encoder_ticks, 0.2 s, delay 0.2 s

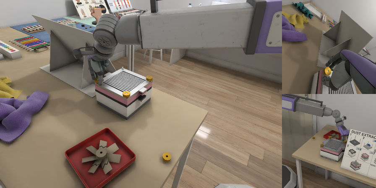R joints -13 80 202 -29 -55 53, 808 115 878, -1 0 -100, 88 -47 -1, 31, tips 15 24 122, 24 70 122, 6 71 123, -8 28 69, -17 31 60. Torso joints 695. Base. Camera 391 517 1216, 40 -71 -58, -85 -52 5
1898,2962,202,1719,1418,2648,31,15,24,122,24,70,122,6,71,123,-8,28,69,-17,31,60,695,0,0,2048

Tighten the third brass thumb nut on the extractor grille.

1985,2959,190,2175,1541,1835,31,15,24,122,24,70,122,6,72,123,-9,31,77,-17,31,68,695,0,0,2048
